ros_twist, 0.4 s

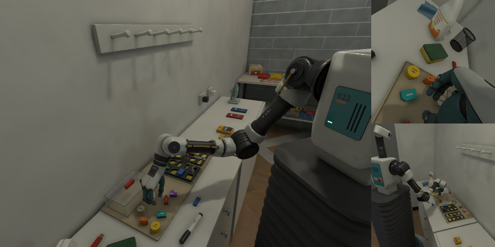R 511 -286 891, 0 0 -100, 81 59 0, 25, tips 15 27 124, 24 67 126, 7 67 125, -10 40 66, -21 39 59. Base. Camera 545 268 1487, -26 -86 -45, -95 30 -3

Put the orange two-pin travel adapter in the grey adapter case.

twist: {linear: {x: 0.130, y: 0.099, z: -0.018}, angular: {x: 0.00, y: 0.01, z: 0.96}}
gripper: {position: 0.025}
thumb: {thumb_x: 0.000, thumb_y: 0.000, thumb_z: 0.000}
index: {index_x: 0.000, index_y: 0.000, index_z: 0.000}
middle: {middle_x: 0.000, middle_y: 0.000, middle_z: 0.000}
ring: {ring_x: 0.000, ring_y: 0.000, ring_z: 0.000}
little: {little_x: 0.000, little_y: 0.000, little_z: 0.000}
cmd_vel: {linear: {x: 0.000, y: 0.000}, angular: {z: 0.000}}
